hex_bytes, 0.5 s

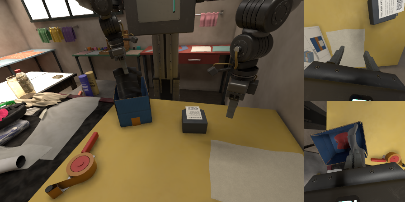R -149 248 671, 14 99 2, 14 0 -99, 3. L 255 314 398, 0 100 1, 59 -1 81, 60. Base. Camera 1366, -4 54 84, 100 8 0

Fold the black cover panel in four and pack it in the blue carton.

7A9891A33800800800FDC80080080080080080074B800800800
